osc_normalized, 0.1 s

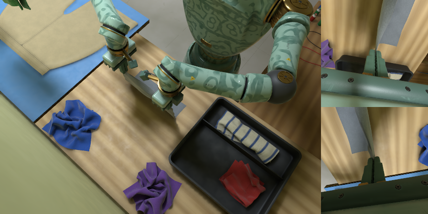R 553 -116 150, -1 1 -100, 100 0 -1, 2. L 557 100 149, -1 1 -100, -100 1 1, 2. Base. Camera 856 304 933, -32 -26 -91, -65 76 1

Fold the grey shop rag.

[0.065, -0.003, -0.070, 0.000, 0.000, 0.000, 1.00, 0.060, 0.001, -0.063, 0.000, 0.000, 0.000, 0.99, 0.000, 0.000, 0.000]
